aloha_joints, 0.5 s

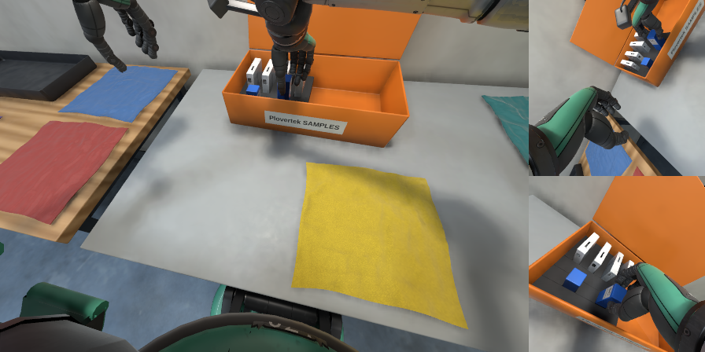R joints 116 11 -93 85 64 -83 82, 599 67 106, 1 0 -100, 100 -9 1, 25, tips 15 28 124, 22 68 125, 4 69 125, -13 64 121, -28 66 109. L joints 86 84 -41 121 84 -83 6, 489 332 209, 10 23 -97, -90 43 1, 45, tips 15 -17 124, 21 -77 126, 4 -77 126, -13 -78 122, -27 -79 110. Torso joints 141. Base. Head 12 44. Camera 190 17 360, 49 15 -86, 20 -98 -6
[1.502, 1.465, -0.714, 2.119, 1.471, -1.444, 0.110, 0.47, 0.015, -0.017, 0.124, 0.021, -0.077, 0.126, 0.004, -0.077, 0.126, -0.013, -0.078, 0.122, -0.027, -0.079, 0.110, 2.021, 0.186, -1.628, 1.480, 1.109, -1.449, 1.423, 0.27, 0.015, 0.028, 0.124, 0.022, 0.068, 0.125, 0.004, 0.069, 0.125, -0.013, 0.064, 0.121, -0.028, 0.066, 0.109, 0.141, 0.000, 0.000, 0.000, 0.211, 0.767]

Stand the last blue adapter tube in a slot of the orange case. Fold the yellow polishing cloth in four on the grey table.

[1.502, 1.464, -0.714, 2.118, 1.470, -1.444, 0.109, 0.47, 0.015, -0.017, 0.124, 0.021, -0.077, 0.126, 0.004, -0.077, 0.125, -0.013, -0.077, 0.122, -0.027, -0.078, 0.110, 2.014, 0.185, -1.631, 1.479, 1.102, -1.445, 1.424, 0.11, 0.017, 0.042, 0.120, 0.021, 0.059, 0.123, 0.004, 0.064, 0.123, -0.013, 0.064, 0.121, -0.028, 0.066, 0.109, 0.141, 0.000, 0.000, 0.000, 0.211, 0.767]
